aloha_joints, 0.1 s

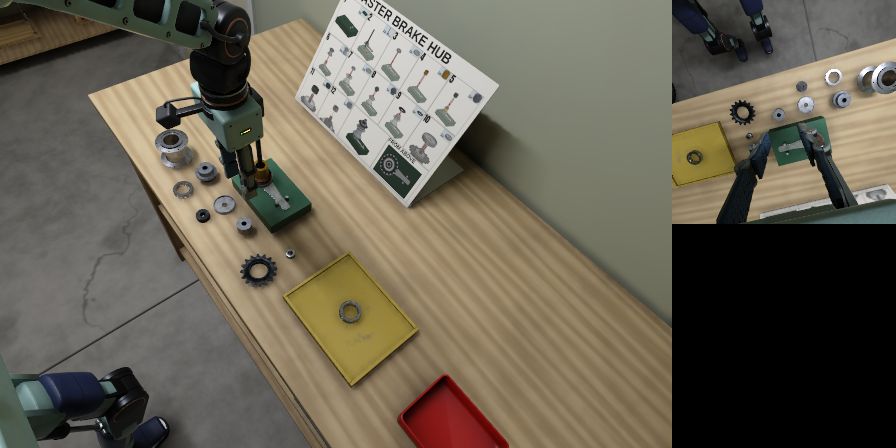R joints -6 31 12 100 -8 50 23, 515 132 1001, 0 1 -100, 3 100 1, 48. Torso joints 412. Base. Camera 317 -296 1573, 40 37 -84, 77 -64 8
[-0.100, 0.541, 0.213, 1.738, -0.136, 0.873, 0.396, 0.35, 0.412, 0.000, 0.000, 0.000]

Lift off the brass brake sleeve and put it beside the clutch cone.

[-0.131, 0.568, 0.217, 1.563, -0.130, 1.026, 0.409, 0.35, 0.412, 0.000, 0.000, 0.000]
